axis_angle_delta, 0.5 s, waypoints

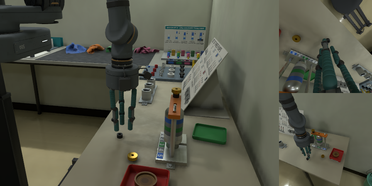R 483 -23 53, 0 0 -100, -99 16 0, 36. Base. Camera 658 -694 429, -17 92 -36, 98 18 1

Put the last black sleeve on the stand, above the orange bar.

position: -1.3 0.5 -2.2; rotation: -0.66 0.64 0.40 0.1
base: 0.0 0.0 0.0
